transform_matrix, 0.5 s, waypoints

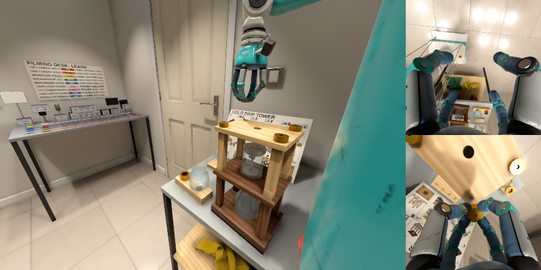R 302 -466 375, 1 1 -100, 100 -2 1, 18, tips 0 -13 123, 17 0 122, 0 18 122, -15 0 122. L 307 320 453, 1 0 -100, 63 77 0, 77, tips 0 45 123, 45 0 123, 0 -46 123, -46 0 123. Base. Head -50 20. Camera 136 -71 406, 61 -72 -34, -77 -64 0
right matrix: 0.016 1.000 0.009 0.302 1.000 -0.016 0.008 -0.466 0.008 0.009 -1.000 0.375; gripper: 0.018; thumb: 0.000 -0.013 0.123; index: 0.017 0.000 0.122; middle: 0.000 0.018 0.122; ring: -0.015 0.000 0.122
left matrix: -0.774 0.633 0.006 0.307 0.633 0.774 -0.001 0.320 -0.005 0.002 -1.000 0.453; gripper: 0.077; thumb: 0.000 0.045 0.123; index: 0.045 0.000 0.123; middle: 0.000 -0.046 0.123; ring: -0.046 0.000 0.123
base: 0.000 0.000 0.000
head: -0.871 0.348

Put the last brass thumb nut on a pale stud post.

right matrix: 0.009 1.000 0.010 0.306 1.000 -0.009 0.006 -0.474 0.006 0.010 -1.000 0.359; gripper: 0.003; thumb: 0.000 0.018 0.098; index: -0.024 0.000 0.084; middle: 0.000 -0.024 0.085; ring: 0.025 0.000 0.084
left matrix: -0.770 0.638 0.001 0.307 0.638 0.770 0.004 0.320 0.002 0.003 -1.000 0.453; gripper: 0.078; thumb: 0.000 0.046 0.123
base: -0.001 0.000 0.000
